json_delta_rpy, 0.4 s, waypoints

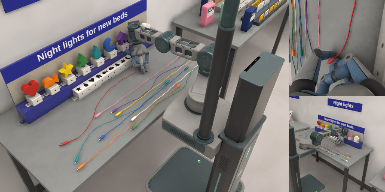R 535 -116 6, -44 23 -87, 61 -64 -48, 3, tips 0 -22 158, -16 0 128, 0 -1 145, 22 0 96. Base. Camera -391 924 1056, 49 -56 -67, -75 -66 0

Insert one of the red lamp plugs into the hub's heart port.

{"arm": {"position": {"x": 0.9, "y": -1.1, "z": 0.8}, "rotation": {"roll": -0.4, "pitch": -0.2, "yaw": 0.0}, "grip": 0.00, "thumb": {"thumb_x": 0.0, "thumb_y": 12.8, "thumb_z": -9.3}, "index": {"index_x": -1.3, "index_y": 0.0, "index_z": -0.7}, "middle": {"middle_x": 0.0, "middle_y": -12.3, "middle_z": -10.6}, "ring": {"ring_x": 1.1, "ring_y": 0.0, "ring_z": 2.3}}, "base": {"forward": 0.0, "left": 0.0, "turn_left": -0.1}}
